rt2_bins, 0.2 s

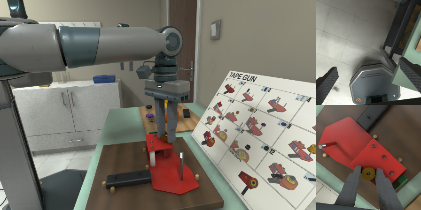R 333 -761 102, 0 0 -100, -11 99 0, 31. L 590 -12 240, 0 0 -100, 0 -100 0, 128. Base. Camera 56 -1098 334, 57 77 -30, 80 -60 -3

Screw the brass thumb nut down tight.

0 128 128 127 129 126 206 193 128 128 128 128 128 128 0 128 128 128
